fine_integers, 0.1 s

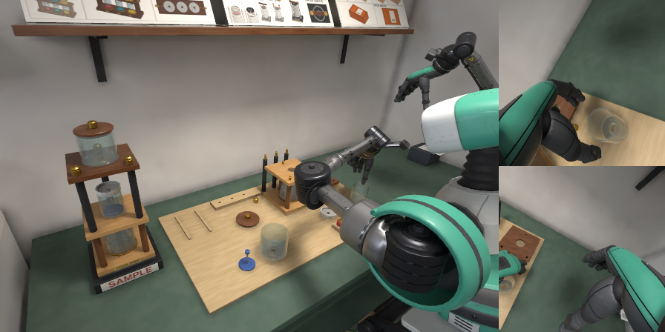R 438 -341 415, 0 0 -100, 98 -18 0, 96, tips 15 -12 123, 21 106 124, 4 106 125, -13 107 122, -28 104 102. L 487 -219 135, 0 0 -100, -80 60 0, 76, tips 15 -1 125, 24 -92 125, 6 -92 126, -10 -40 66, -21 -39 59. Base. Camera -79 665 660, 74 -48 -46, -54 -84 2
43780,-34069,41463,24143,20093,-84,9600,1498,-1205,12306,2110,10565,12424,397,10633,12532,-1253,10669,12163,-2813,10436,10223,48714,-21946,13499,-13995,28117,70,7603,1505,-114,12452,2391,-9218,12520,638,-9218,12551,-962,-3967,6630,-2148,-3857,5927,0,0,0

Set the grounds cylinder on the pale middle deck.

43763,-34025,41410,24150,20090,-96,9600,1492,-1200,12307,2112,10562,12425,393,10631,12533,-1256,10666,12164,-2816,10434,10224,47898,-22891,12057,-13626,28299,74,7627,1506,-99,12450,2388,-9237,12518,634,-9236,12552,-963,-3946,6587,-2131,-3858,5932,-4,-3,1
